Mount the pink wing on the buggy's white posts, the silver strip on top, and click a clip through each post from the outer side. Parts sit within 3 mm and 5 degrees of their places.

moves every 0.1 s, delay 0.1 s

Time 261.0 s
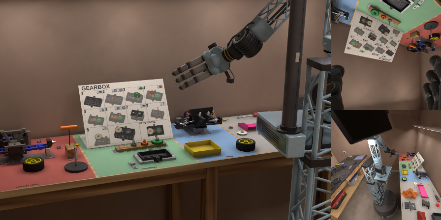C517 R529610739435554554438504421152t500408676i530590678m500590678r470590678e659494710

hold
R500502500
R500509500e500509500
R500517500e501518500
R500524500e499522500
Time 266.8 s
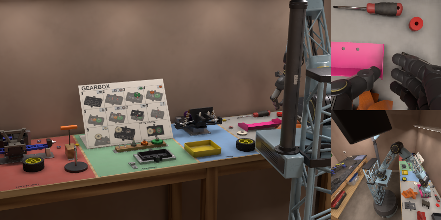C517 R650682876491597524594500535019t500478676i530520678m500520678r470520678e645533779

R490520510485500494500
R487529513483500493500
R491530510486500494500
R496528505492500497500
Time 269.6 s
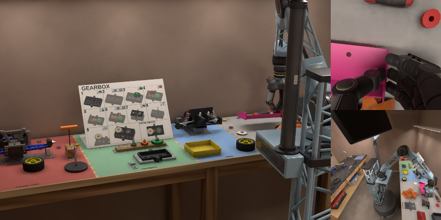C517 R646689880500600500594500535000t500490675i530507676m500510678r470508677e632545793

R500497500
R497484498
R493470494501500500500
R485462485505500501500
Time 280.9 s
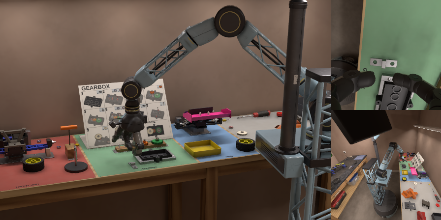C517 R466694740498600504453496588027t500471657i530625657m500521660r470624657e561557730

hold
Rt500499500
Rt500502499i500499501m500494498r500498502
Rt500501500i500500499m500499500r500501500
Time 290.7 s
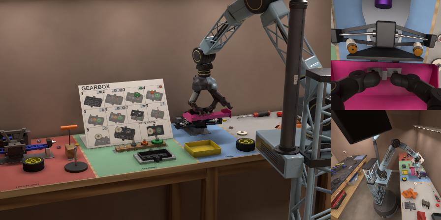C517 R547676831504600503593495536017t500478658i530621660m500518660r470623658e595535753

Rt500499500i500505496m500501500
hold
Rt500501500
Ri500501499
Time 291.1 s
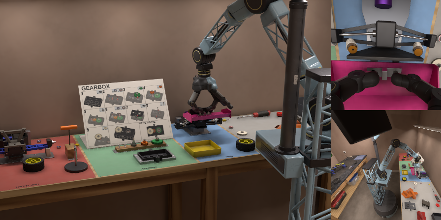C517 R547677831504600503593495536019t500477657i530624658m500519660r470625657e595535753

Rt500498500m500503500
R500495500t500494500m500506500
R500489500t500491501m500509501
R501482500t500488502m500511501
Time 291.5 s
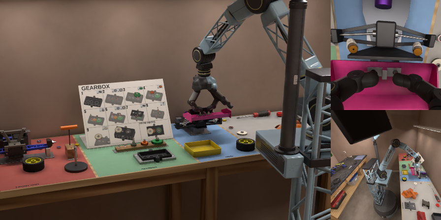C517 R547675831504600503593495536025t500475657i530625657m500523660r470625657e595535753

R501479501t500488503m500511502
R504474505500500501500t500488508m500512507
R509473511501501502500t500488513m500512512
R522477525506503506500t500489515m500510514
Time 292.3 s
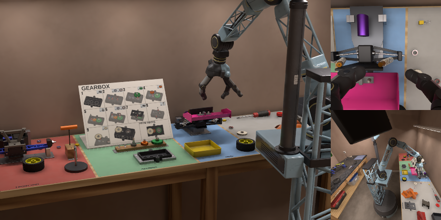C517 R562662849489597520596505529079t500448676i530625657m500550677r470625657e610527750

R539521547509510504500
R536526547506511496500t500499499
R533529545505512488500
R529531541504512484500e449534521
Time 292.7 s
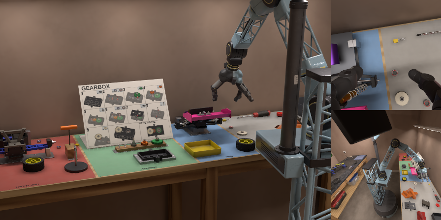C517 R581673872495594534599501512087t500444676i530625657m500554678r470625657e607533762

R525532536505511483500e452537522
R522531530504509486500e460535520
R516528522503506491500
R510523514502503495500
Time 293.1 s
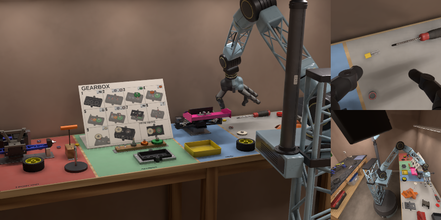C517 R590685884517592536598482499087t500444676i530625657m500554678r470625657e591547771

R506518508
R503511504501500499500
R501506501
hold
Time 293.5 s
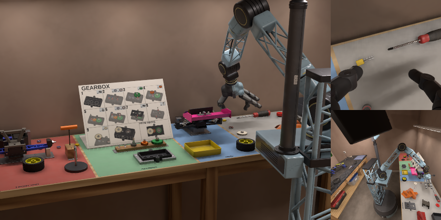C517 R592691887519591537598480498087t500444676i530625657m500554678r470625657e588551774

hold
hold
R501506507
R502513513
R502518513
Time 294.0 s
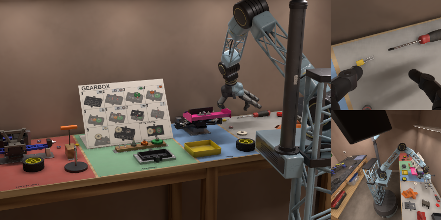C517 R592691888519591538598480498087t500444676i530625657m500554678r470625657e588552775

R501517509
R501513504
R500510501
R500506499
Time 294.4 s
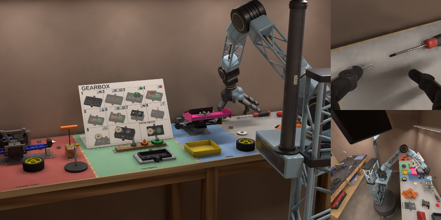C517 R593698892520591537598480498087t500444676i530625657m500554678r470625657e586558780

R501505498
R505505494t500497501
R510504489
R513504485t500497501
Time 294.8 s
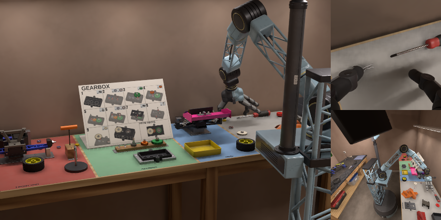C517 R593699891518591538598481498086t500445675i530625657m500554678r470625657e587557781

R512505486
R512505486
R513505486
R513505485
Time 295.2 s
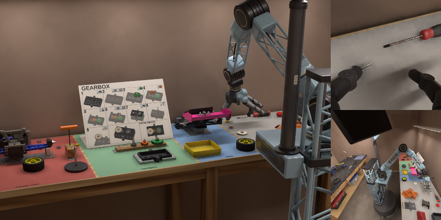C517 R598699885517591538598482498089t500442676i530625657m500554678r470625657e590552777

R513505485
R513505486
R513505486
R512505486t500501500
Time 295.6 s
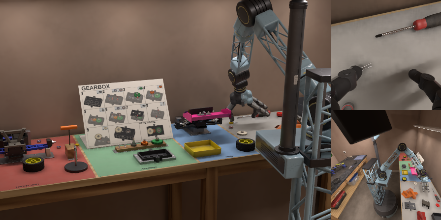C517 R602699880517591538598482498089t500442676i530625657m500554678r470625657e592550776

R512505486
R511505487
R510505488
R506505492
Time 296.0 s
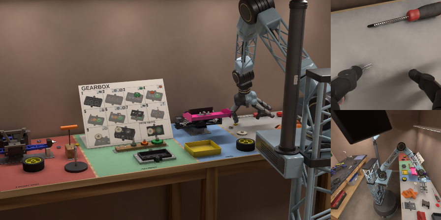C517 R607699875517591538598482498088t500443676i530625657m500554678r470625657e593547773

R503503496
R501497500t500500501
R501491500
R501491500
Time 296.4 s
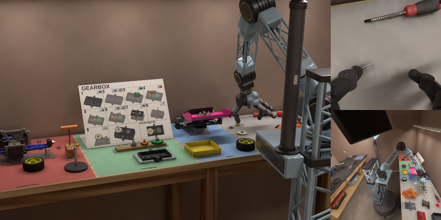C517 R608698873518591538598481498088t500443676i530625657m500554678r470625657e593546771

hold
hold
Rt500500499
R500499500500499499500t500501499m500498500
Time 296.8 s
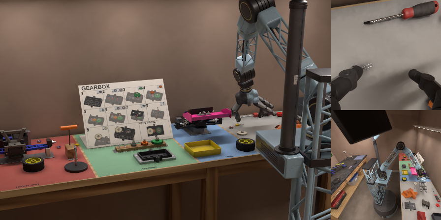C517 R608696873519591537598480499088t500443676i530625657m500554678r470625657e593546771

R498493500498494498500t500504499m500495500
R495486500495486497500t500507500m500491499
R493485500493476495500t500510496m500489494e533483506
R492489501491468493500t500512490m500488488
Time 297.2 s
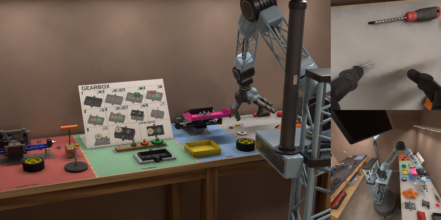C517 R607693873518591536597477509081t500446676i530625657m500550678r470625657e596543770

R490493501491463492500t500512486m500489484
R489494501491462492500t500511485m500490488
R489496500492462492500t500510490m500490493
R490497501493462493500m500490498
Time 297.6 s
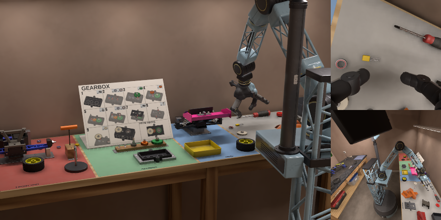C517 R602689873511594531571471564048t500462662i530625657m500534661r470625657e614538776

R490499501493462494500t500504498m500494499
R490501501493462494500t500503500m500495500
R490504501493463495500t500504501m500496500
R491506501492465496500t500506501
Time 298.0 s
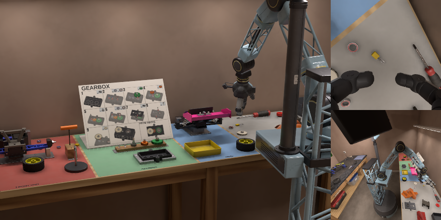C517 R597689873504597526520474594034t500468657i530625657m500526660r470625657e626538783

R493507501490466496500t500503500m500498499
R493508502490468497500t500506498i500497503m500491496r500497502
R494510501490472499500t500501500i500500499m500499500r500500499
R496510501491476500500t500499500i500500499r500501499
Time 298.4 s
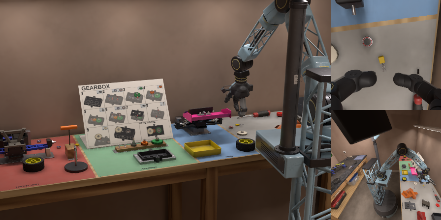C517 R594692873500599515476485596026t500473657i530624657m500522659r470624658e634542790

R498512501494484500500t500501501i500502498m500504502
R498515501497492501500
R498512500498497501500
R500506500
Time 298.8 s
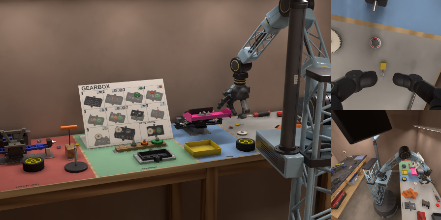C517 R593697874498600506452494588025t500474658i530625656m500522660r470625656e640548799

R500501500
hold
hold
R499508498e500504504
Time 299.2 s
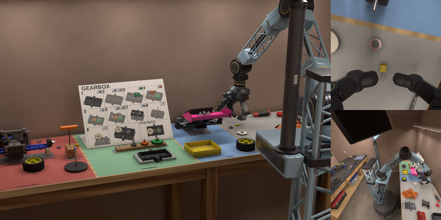C517 R593699874497600504452495587024t500475658i530625656m500522660r470625657e640549800

R498516497e498508507
R498519498e496509508
R499516498e496508507
R499512499e497506505
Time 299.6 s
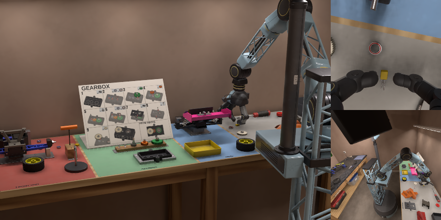C517 R592705873497600504452495588024t500475658i530625656m500522660r470625657e639552802

R500509499e498504504
Re499502502
R501501500
hold
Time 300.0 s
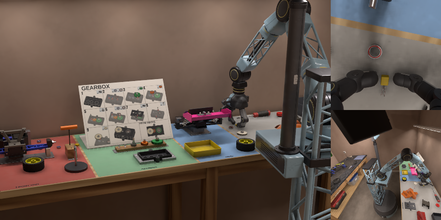C517 R592708872497600504452495588024t500475658i530625656m500522660r470625657e638554804

hold
Rt500502500m500499500
Rt500506500m500495500
hold
Rm500495500
Rt500503500m500495500
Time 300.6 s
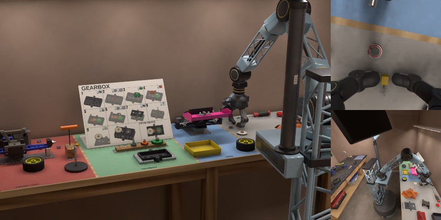C517 R592708873497600505452495588017t500479658i530625656m500519660r470625657e639554804

Rt500503500m500495500
Rt500503500m500495500
Rt500504500m500495500
Rt500500499i500499501m500498499r500499501
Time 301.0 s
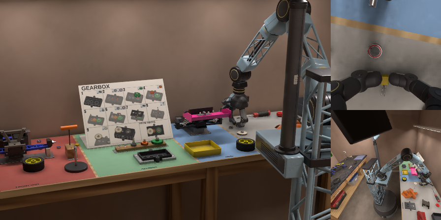C517 R592708873497600505452495588009t500482658i530625656m500514660r470625657e639554804

Rt500501498i500495505m500496497r500495504
Ri500493506r500493506
Rt500504498i500493506m500494497r500493506
Rm500495499r500493506
Ri500496503m500496499r500494504
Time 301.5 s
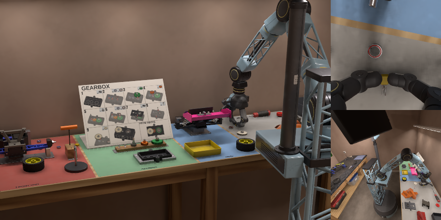C517 R592708872497600505452495588008t500482658i530619662m500513659r470619662e639554804

Rr500497502
Ri500505496r500505496
hold
Ri500506495r500507495
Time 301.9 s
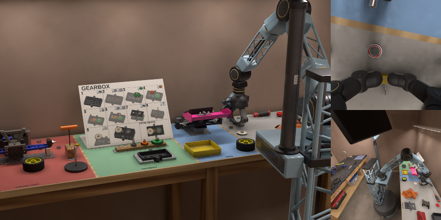C517 R592707873497600505452495588007t500482658i530619662m500513659r470617664e639554804

Rr500506495
Ri500502498
Ri500504496
Rr500502498
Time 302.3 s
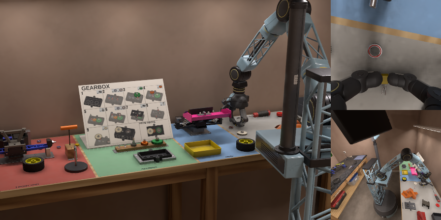C517 R592707873497600505452495588007t500482658i530622659m500513659r470623658e639554804

hold
hold
hold
R499485499
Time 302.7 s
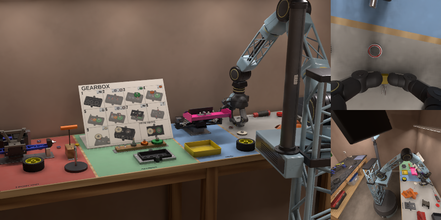C517 R592707873497600505452495588007t500482657i530626656m500513659r470625657e639554804

R497467497501500500500
R493449492504500501500
R487440486507499503500e508462458
R479441478512499505500e515460452
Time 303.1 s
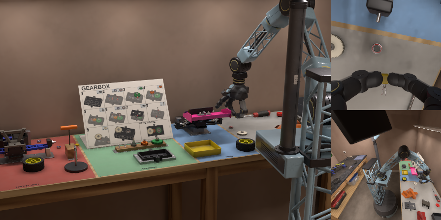C517 R589688870495599510452488587007t500483658i530626656m500513660r470625657e641541791

R474448471515498507500e517463450
R466458464514497507500e507469451
R458466459510497506500
R453477455504496505500
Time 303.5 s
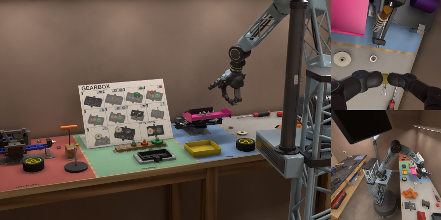C517 R577671858486595528451469581007t500483658i530626656m500513660r470625657e644530775

R451485454499496503500
R451494455494496500500
R449501454491496497500
R450507456488497493500
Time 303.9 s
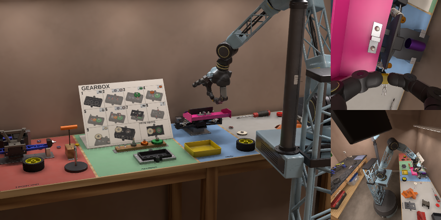C517 R556665838482595525447469579007t500483658i530626656m500513660r470625657e638525763

R453510459486497490500
R460513465487498491500e471521528
R468515472491498493500e474519523
R478514479495499496500
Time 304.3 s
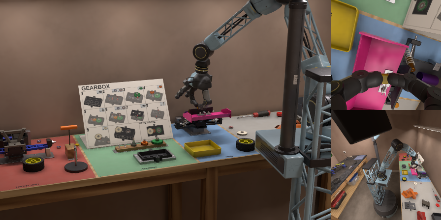C517 R537670821494600507442491581007t500483658i530626656m500513660r470625657e626531772

R485513487498499498500
R493509494
R498504498
R500500499
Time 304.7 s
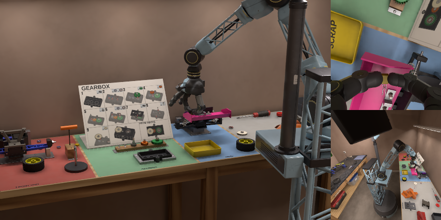C517 R531675816498600505441495580007t500483658i530626656m500513660r470625657e619536776

hold
R500500500
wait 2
R500503504
R499506508
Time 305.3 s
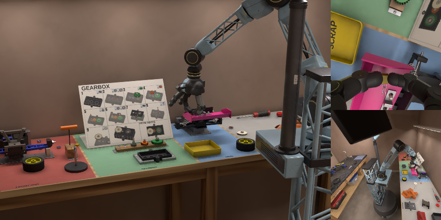C517 R531675816497600505441495580007t500483658i530626656m500513660r470625657e619536776

R499508510
R499508509
R501507506
R502507504
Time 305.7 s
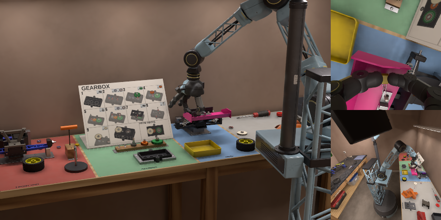C517 R531678819497600504441495580007t500483658i530626656m500513660r470625657e617538779

R502505502
R502502502
R503500502
R504500502
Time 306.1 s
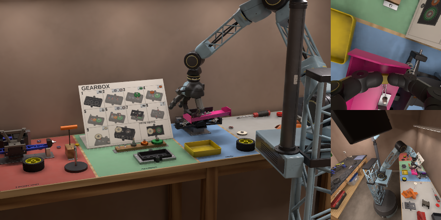C517 R531680821497600504441495580007t500483658i530626656m500513660r470625657e617539780

R504501502
R504501502
hold
R502500501
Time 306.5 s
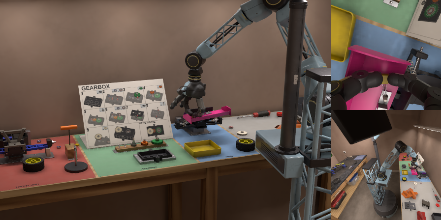C517 R533680821497600505441495580007t500483657i530626656m500513660r470625657e618539780

hold
R501500500
hold
hold
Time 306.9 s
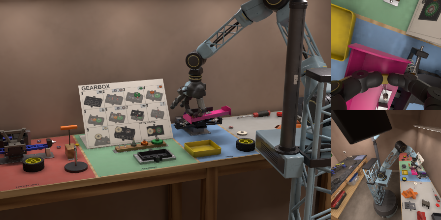C517 R533680822497600505441495580007t500483657i530626656m500513660r470625657e618539780

Rt500501499m500498499r500501499
Rt500501500m500499500r500501500
Rt500499500m500501500
Rr500499501
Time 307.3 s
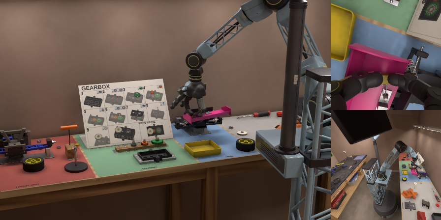C517 R533680822497600505441495580007t500483657i530626656m500513660r470626656e618539780

Rt500498500m500502500
Rt500498500m500502500
Rt500496500m500504500r500501499
Rt500497500m500504500
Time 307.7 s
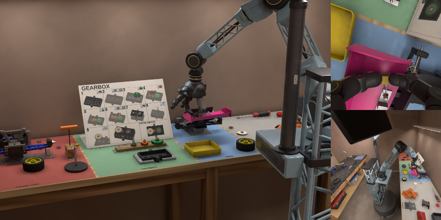C517 R533680822497600505441495580010t500481657i530626656m500515660r470623658e618539780

hold
hold
hold
R498500501
R497500503
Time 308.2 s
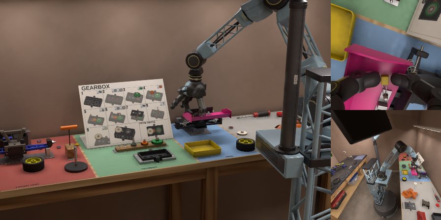C517 R533680822497600505441495580016t500479657i530626656m500518660r470623658e618539780

R497500504t500501500i500499501
R497500505
R497499506
R498499505
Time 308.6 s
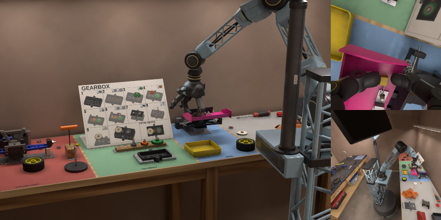C517 R532680823497600504441495580016t500479657i530625656m500518660r470623658e617540781

hold
hold
R501499498
R501498498
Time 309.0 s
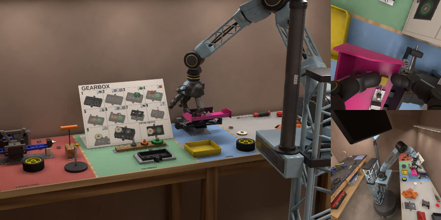C517 R532680824497600504441495580015t500480657i530625656m500518660r470623658e617540782

R501498498
hold
hold
hold
